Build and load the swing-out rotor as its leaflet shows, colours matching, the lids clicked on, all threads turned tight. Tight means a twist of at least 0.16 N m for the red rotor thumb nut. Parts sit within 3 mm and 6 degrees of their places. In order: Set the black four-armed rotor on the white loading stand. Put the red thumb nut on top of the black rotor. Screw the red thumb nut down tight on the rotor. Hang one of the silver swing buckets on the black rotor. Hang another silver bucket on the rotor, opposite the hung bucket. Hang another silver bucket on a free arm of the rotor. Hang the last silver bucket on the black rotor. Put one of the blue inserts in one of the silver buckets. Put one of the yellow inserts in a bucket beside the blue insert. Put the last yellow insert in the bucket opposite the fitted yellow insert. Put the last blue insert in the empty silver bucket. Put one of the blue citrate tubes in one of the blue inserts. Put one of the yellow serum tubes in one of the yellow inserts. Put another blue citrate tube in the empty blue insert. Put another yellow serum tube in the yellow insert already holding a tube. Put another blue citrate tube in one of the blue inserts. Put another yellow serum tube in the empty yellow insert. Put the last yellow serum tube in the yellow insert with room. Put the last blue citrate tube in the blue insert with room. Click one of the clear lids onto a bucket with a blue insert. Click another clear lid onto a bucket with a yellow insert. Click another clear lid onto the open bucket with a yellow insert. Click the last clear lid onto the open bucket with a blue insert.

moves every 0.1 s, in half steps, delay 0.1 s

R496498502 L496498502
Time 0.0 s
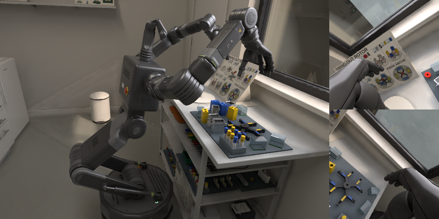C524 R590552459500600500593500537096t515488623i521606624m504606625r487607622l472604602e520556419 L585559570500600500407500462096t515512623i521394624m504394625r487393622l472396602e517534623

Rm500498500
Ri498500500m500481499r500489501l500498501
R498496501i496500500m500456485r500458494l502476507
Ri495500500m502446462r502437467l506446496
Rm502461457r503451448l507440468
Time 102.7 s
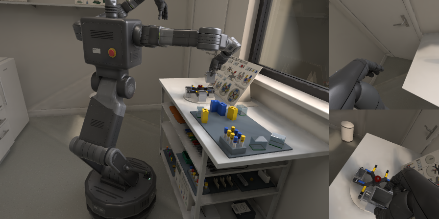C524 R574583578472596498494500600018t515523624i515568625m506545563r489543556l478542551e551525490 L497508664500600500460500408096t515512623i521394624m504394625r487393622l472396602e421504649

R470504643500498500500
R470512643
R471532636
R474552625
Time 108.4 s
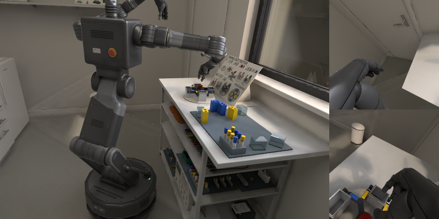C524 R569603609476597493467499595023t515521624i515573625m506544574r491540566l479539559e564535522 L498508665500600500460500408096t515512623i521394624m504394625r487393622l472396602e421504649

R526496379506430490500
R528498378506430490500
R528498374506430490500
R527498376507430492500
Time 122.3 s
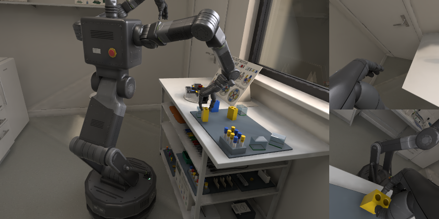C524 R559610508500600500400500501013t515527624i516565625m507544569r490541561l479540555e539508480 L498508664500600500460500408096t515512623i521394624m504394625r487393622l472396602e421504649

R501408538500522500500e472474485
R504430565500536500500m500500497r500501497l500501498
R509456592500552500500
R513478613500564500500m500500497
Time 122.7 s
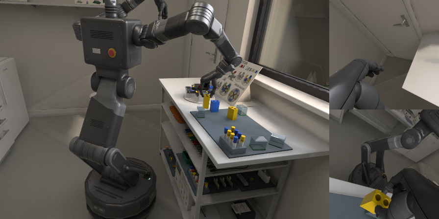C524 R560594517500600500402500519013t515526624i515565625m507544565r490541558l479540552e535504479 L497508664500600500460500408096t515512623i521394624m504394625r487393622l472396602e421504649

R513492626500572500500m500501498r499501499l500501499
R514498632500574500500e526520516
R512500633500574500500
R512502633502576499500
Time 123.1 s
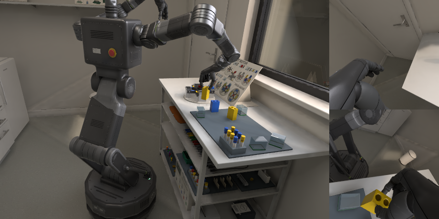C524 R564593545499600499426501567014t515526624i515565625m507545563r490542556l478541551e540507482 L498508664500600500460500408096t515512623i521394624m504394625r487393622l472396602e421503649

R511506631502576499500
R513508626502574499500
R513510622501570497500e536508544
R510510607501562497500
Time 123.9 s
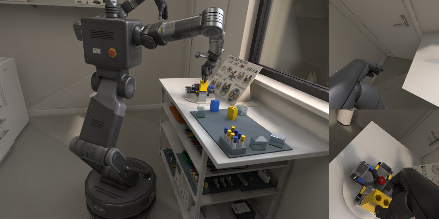C524 R568596583499600499492501600014t515526624i515565625m507545563r490542556l478541551e552508497 L498508665500600500460500408096t515512623i521394624m504394625r487393622l472396602e421504649

R499500503501502497500
hold
R497498499
hold
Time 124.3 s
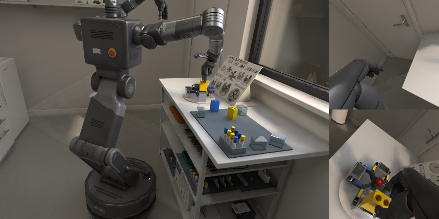C524 R568597584499600499494501600014t515526624i515565625m507545563r490542556l478541551e552508497 L498508664500600500460500408096t515512623i521394624m504394625r487393622l472396602e421504649

hold
R497502499502500499500
R499508498
R497520499
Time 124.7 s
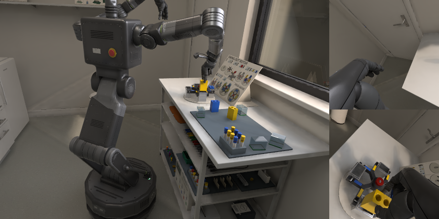C524 R568597583500600500494500600014t515526624i515565625m507545563r490542556l478541551e552508497 L497508664500600500460500408096t515512623i521394624m504394625r487393622l472396602e421504649

R498530501
R498542501
R498550501
R497548499
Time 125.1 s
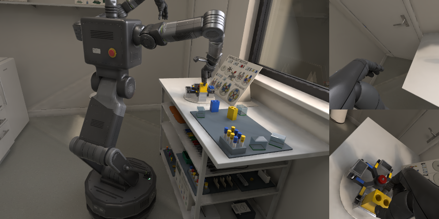C524 R568604583500600500493500600014t515526624i515565625m507545563r490542556l478541551e554512499 L497508664500600500460500408096t515512623i521394624m504394625r487393622l472396602e421504649

R496538500
R496524500
R496514500
hold
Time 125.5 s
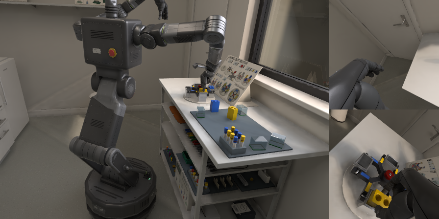C524 R568612583500600500494500600014t515526624i515565625m507545563r490542556l478541551e556516501 L498508664500600500460500408096t515512623i521394624m504394625r487393622l472396602e421504649

R496500502
hold
hold
hold
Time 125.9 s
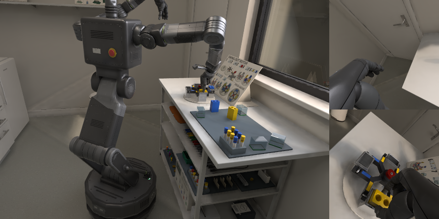C524 R568613583500600500493500600014t515526624i515565625m507545563r490542556l478541551e556516501 L498508664500600500460500408096t515512623i521394624m504394625r487393622l472396602e421504649

R497498499t501505499i501495499
R497500499t499500500i500499500
Rt500499500i500501500
Rt500499500i500502500
R496486502t500498500i500502500
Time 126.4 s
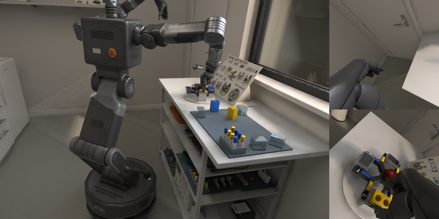C524 R568613583500600500493500600016t515525624i515567625m507545563r490542556l478541551e556516501 L497508664500600500460500408096t515512623i521394624m504394625r487393622l472396602e421504649

R497472499500502500500t500497500i500502500
R502462490501506502500t500495500i500505500m500499504r500498502l500499501
R511464477499512503500i500506500m500500506r500499506l501498505
R521476453501524506500m500500506r500499506
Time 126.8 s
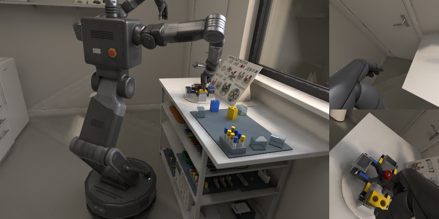C524 R568608582499600501496499600022t515521624i515571625m507544565r490541558l478541552e554511499 L498508665500600500460500408096t515512623i521394624m504394625r487393622l472396602e421504649

R534488431500536509500m500500506l500499503e470478459
R548496406501550511500m499499505r500500502l500500502
R558498389502558513500r500500502
R560500380505562513500m500500502r500500502l501500502
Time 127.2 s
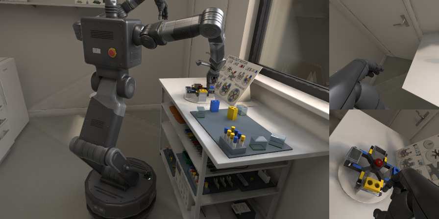C524 R576606567493600502524500597024t515519624i515574625m506543573r490540563l478539557e547507490 L498508664500600500460500408096t515512623i521394624m504394625r487393622l472396602e421504649

R562500379506562512500r500500502
R561502377506564512500r500500502l500500502
R559506378508562512500
R557510383508560512500l500500501e462526456
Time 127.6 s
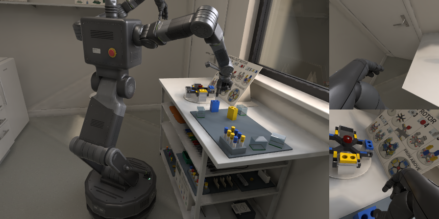C524 R588607543486598512563499578025t515519624i515575625m506543574r490540566l479539559e537508479 L497508664500600500460500408096t515512623i521394624m504394625r487393622l472396602e421504649

R553512392509556509500
R541512414508546507500
R529510438506534504500
R517506467503520501500
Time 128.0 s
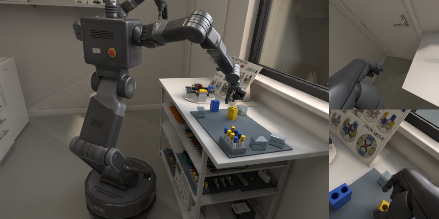C524 R598609523487596523586500551025t515519624i515575625m506543574r490540566l478539560e532513473 L497508664500600500460500408096t515512623i521394624m504394625r487393622l472396602e421504649

R508504485
R501500497498502501500
hold
hold
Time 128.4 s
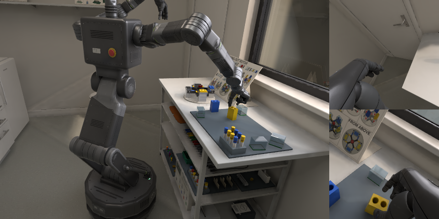C524 R600610520487596525589500545025t515519624i515575625m506543574r490540566l478539560e532513473 L497508664500600500460500408096t515512623i521394624m504394625r487393622l472396602e421504650

hold
R498500501
R498504501
R498510501
R499516503t500502500i500498500
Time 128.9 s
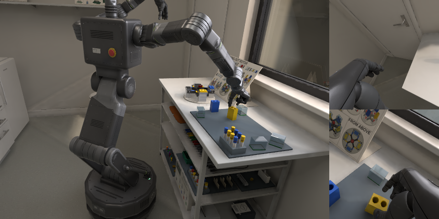C524 R600611520487596524589500545025t515519624i515575625m506543574r490540566l478539560e532514473 L497508664500600500460500408096t515512623i521394624m504394625r487393622l472396602e421504649

R499518503t500504500i500496500
R499518503t500504500
R498512501t500504500i500496500
R498508501t500503500i500496500
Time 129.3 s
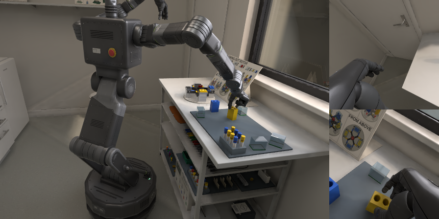C524 R600615520487596524589500545019t515523624i515571625m506543574r490540566l478539560e533517473 L497508664500600500460500408096t515512623i521394624m504394625r487393622l472396602e421504649

Rt500503500i500496500
Rt500503500i500496500
Rt500503500i500496500
Rt500501500i500499500
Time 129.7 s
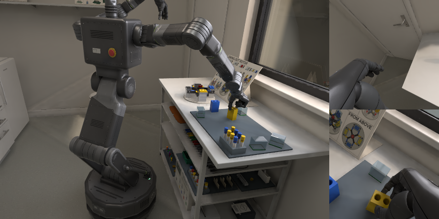C524 R600616520487596524589500545015t515526624i515567626m506543574r490540566l478539560e533518473 L497508664500600500460500408096t515512623i521394624m504394625r487393622l472396602e421504650

Rt500505499i500495499m500500499r500500499l501500499
R498490501t501510498i501491498m500500497r500500497l501500497
R498478501t501511497i502490497
R496454509500498500500t501512497i502488497m500500497r500500497l501500497
R490424521500494500500m500500497r500500497
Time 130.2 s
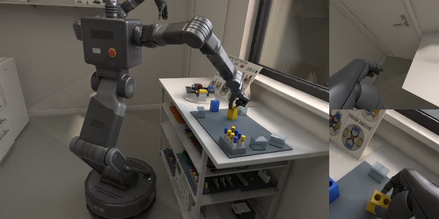C524 R600612520487596524589500546013t515527624i516566625m507544571r490540563l479539556e532514473 L498508664500600500460500408096t515512623i521394624m504394625r487393622l472396602e421504650

R484402544500486500500m500500497l500500498
R476394571500478500500m500500497r500500497l500500498e491430518
R466408600500468500500e502442526
R460432624500460500500i501489497m500500497r500501497l500501498
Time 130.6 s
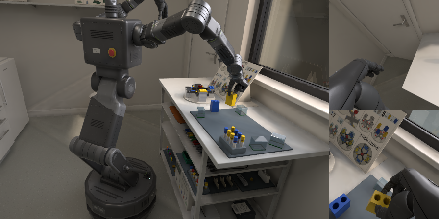C524 R596593532484596522582500558013t515527624i516566625m507544567r490540560l479539554e531500477 L497508664500600500460500408096t515512623i521394624m504394625r487393622l472396602e421504650

R455462640501456502500
R452482648503454501500m500500497r500501498l500501498
R453494645503454501500
R450498644502452499500e563526558
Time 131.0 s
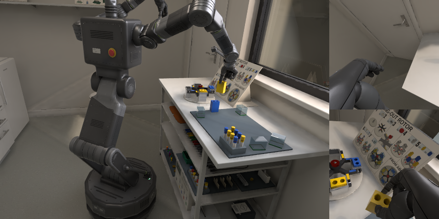C524 R587588560478596516560500580013t515527624i515566625m507544564r490541557l478540552e540497487 L498508664500600500460500408096t515512623i521394624m504394625r487393622l472396602e421504649

R450498644500454500500m500501499r500501499l500501499e566538563
R450496644502454499500e564544568
R449496647502454499500e565566570
R447496646502454499500r499501499e562616560
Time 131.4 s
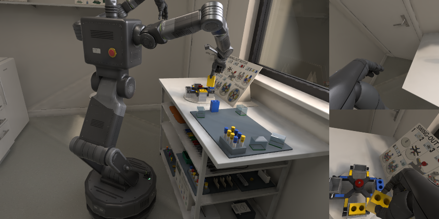C524 R575589593473596507527501596013t515527624i515566625m507545563r490542556l478541551e553505501 L497508665500600500460500408096t515512623i521394624m504394625r487393622l472396602e421504649

R452494639502456499500
R460496624502462499500
R468504604502468499500e516688588
R469520588502472499500
